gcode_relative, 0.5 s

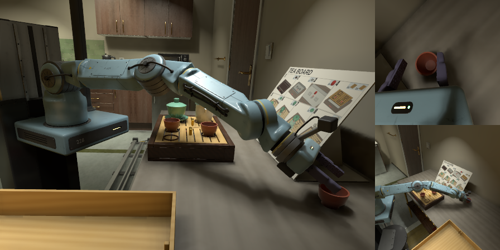R 941 -85 879, 85 -16 -51, -19 -98 0, 67. Base. Camera 855 -548 1098, -42 86 -28, 89 45 3

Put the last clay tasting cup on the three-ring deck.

G91 G1 X0.2 Y0.3 Z-22.1
